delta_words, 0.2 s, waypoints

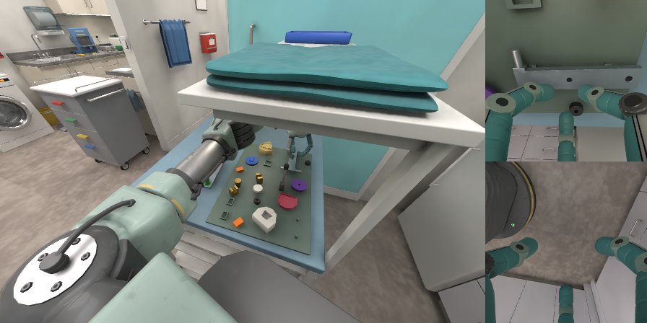R 481 420 -161, 0 100 0, 81 0 -59, 70, tips 0 -43 147, 38 22 147, -37 21 147. L 219 413 543, 10 99 -8, -16 10 98, 31, tips 0 24 147, 20 -12 146, -20 -11 146. Base. Head 34 40. Camera 476, 0 65 76, 100 0 0

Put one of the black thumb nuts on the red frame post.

R tipaway 0 close 1t500500500i499500499m500499500 L right 60 down 16 near 6 tipaway 7 ccw 10 tipleft 1 open 1t500500500i500500500m500500500 B501500500 E497501
